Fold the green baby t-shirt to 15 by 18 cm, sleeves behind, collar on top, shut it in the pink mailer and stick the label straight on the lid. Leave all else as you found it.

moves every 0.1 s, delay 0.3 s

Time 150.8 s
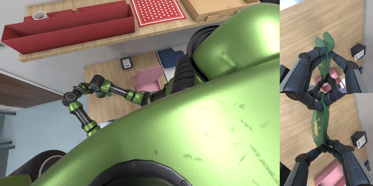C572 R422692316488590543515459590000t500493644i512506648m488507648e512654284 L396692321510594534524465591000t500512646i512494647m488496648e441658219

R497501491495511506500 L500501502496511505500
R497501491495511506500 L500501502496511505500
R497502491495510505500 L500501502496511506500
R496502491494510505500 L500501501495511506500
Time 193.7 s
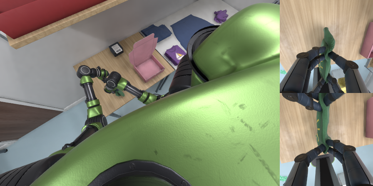C571 R450687317505597524583482553000t500491645i512507647m488506647e537654278 L436687339518598506587481545001t500511646i512492647m488494647e438648247

R520488515499499504500 L519488516499499505500
R520489516499499504500 L520489516499499505500
R521490517499499505500 L521489517498499505500
R522491518499499505500 L521490517498499504500
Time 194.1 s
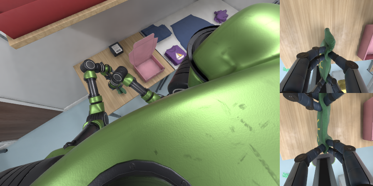C571 R457681323497598522583490555000t500491645i512507647m488506647e541654276 L442681345510599504587489547001t500511646i512492647m488494647e440646252

R522492518499499504500 L521491517499499504500
R520493516499499503500 L519493515499498504500
R516495513499499503500 L516495513
R512497509499499502500 L512497509500499503500
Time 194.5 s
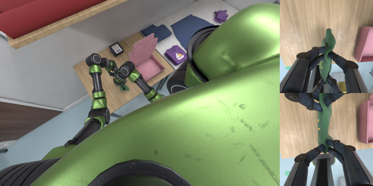C571 R463678328492598520583495556000t500491645i512507647m488506647e543654274 L448678350505600501587495548001t500511646i512492647m488494647e442643258

R509498506 L508497506
L505498503500500501500
R502499500500500500500
hold
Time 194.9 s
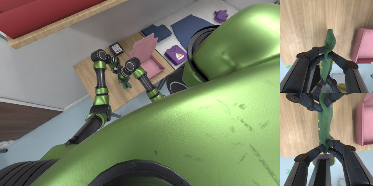C572 R469676334487597519582500557000t500491645i512507647m488506647e543654273 L454676356501600500587499550001t500511646i512492647m488494647e445641263

hold
hold
hold
L499499498
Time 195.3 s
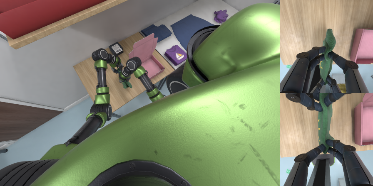C572 R471676335487597518582500557000t500491645i512507647m488506647e543654273 L455676357500600500587500550001t500511645i512492647m488494647e445640264

R499499498 L498499498
hold
hold
hold
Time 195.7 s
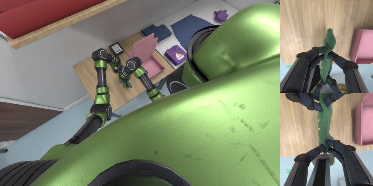C572 R471676335487597518582500557000t500491645i512507647m488506647e543654273 L455676357500600500587500550001t500511645i512492647m488494647e445640264

hold
hold
hold
hold
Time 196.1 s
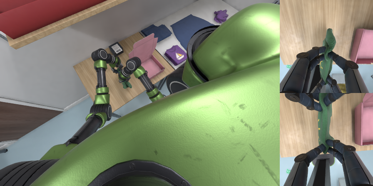C572 R470676335487597518582500557000t500491645i512507647m488506647e543654273 L455676356500600500587500550001t500511645i512492647m488494647e445640264

hold
hold
hold
hold
hold
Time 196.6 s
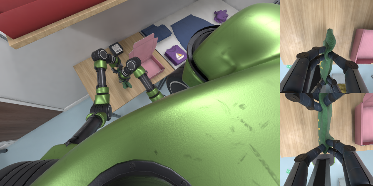C572 R470676335487597518582500557000t500491645i512507647m488506647e543654273 L455676356500600500587500550001t500511645i512492647m488494647e445640264

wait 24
R499502498 L499502498
R498505497 L498505497
R496509496 L496509495
R494511494 L494511494
R492514493 L492514493
R490514491500500501500 L489515492
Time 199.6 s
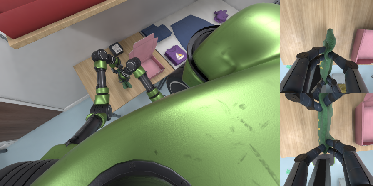C572 R470677334487597518582500557000t500491645i512507647m488506647e543654272 L455677356500600500587500550001t500511645i512492647m488494647e445640263

R487514490 L487513490500500501500
R486511489 L485511489
R484509487499500502500 L484509488499500501500
R483507486 L483508487499500501500
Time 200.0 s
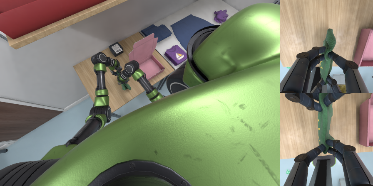C572 R467682332487598518582500557000t500491645i512507647m488506647e544654272 L452681354500600500587500550001t500511645i512492647m488494647e444642261

R482506486499500502500 L482507486499500502500
R481506486 L482507485499500502500
R482507486499500502500 L482507486499500502500
R482508486 L482507487
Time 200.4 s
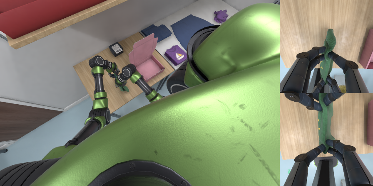C572 R461686328486597517582502557000t500491645i512507647m488506647e545654272 L446686350499600499587502550001t500511645i512492647m488494647e443644258

R483508487498500502500 L483508487498500501500
R483508487 L483508487498500501500
R484509487498500502500 L483509487498500502500
R484509487 L483509487
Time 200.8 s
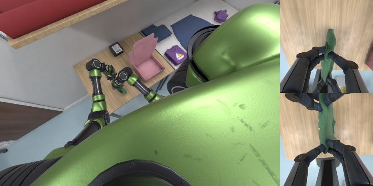C571 R454689323484597516582504557000t500491645i512507647m488506646e545654273 L439688345497600498587504550001t500511645i512492647m488494647e442645254

R484509487498500502500 L483509487498500502500
R483509487 L484509488
R485508489499499502500 L486508489
R487507491 L488507490499500501500
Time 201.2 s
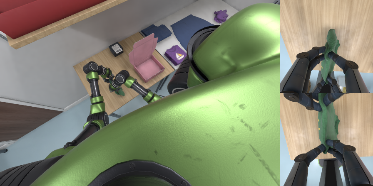C572 R448692319483597514582506557000t500491645i512507647m488506646e544654274 L433692341495600496587506550001t500511645i512492647m488494647e440646251

R491505492499500501500 L491505493
R494504494 L493504495
R497502496 L496502496
hold
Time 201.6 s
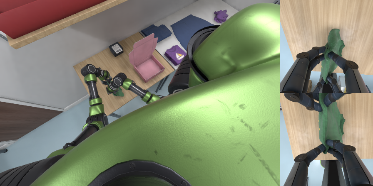C571 R443695316481597513582508557000t500491645i512507647m488506646e542654275 L428695337494600494587508549001t500511645i512492647m488494647e439647249

hold
hold
hold
hold
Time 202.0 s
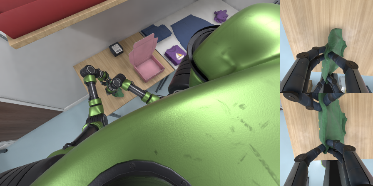C571 R442696315481597512582509557000t500491645i512507647m488506646e541654276 L426696336494600494587508549001t500511645i512492647m488494647e439647248

L501500500
R501499500
hold
hold
L501499499
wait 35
R499502497 L498501498
R496504496499500501500 L496504497499499500500
R493507494 L493507494
R490509492498499501500 L491509492498500501500
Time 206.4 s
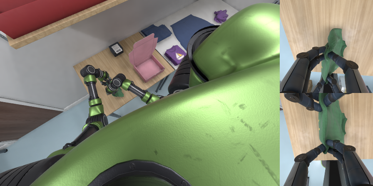C571 R442696315481597512582509557000t500491645i512507647m488506646e541654276 L427696336494600494587509549001t500511645i512492647m488494647e439647249

R488512490 L488512490
R486514489498500501500 L485515489498500501500
R485516488498500501500 L484517488498500501500
R484517488498500501500 L484517488498500501500
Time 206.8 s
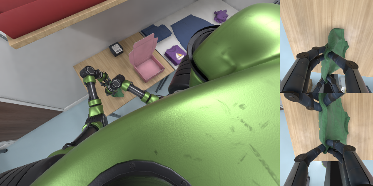C571 R439698313480597511582510557000t500491645i512507647m488506646e541654276 L424698335494600492586509550001t500511645i512492647m488494647e438648248

R484517488498500501500 L484517488498500502500
R484517488497500502500 L484517488498499502500
R485518488497500503500 L484517488497499502500
R485518488496499503500 L485517488496500503500
